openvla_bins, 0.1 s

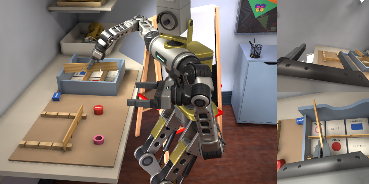R -281 -144 1772, -54 76 37, -6 -48 88, 4. L -10 5 1015, -97 -3 23, 22 -46 86, 110. Base. Camera 859, -1 -88 -48

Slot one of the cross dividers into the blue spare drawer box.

128 128 128 128 129 129 1 128 128 128 128 128 128 255 128 128 128
